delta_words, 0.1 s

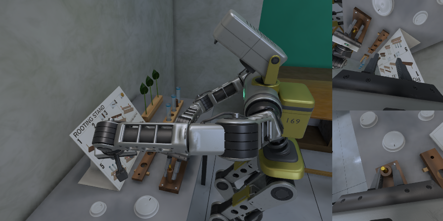R -13 662 599, -29 76 -58, -89 0 46, 24. L -164 478 524, -6 82 57, -99 0 -10, 48. Base. Camera 722, -2 52 86, 100 4 0

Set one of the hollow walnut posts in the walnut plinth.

R open 15 L right 0 B500500500
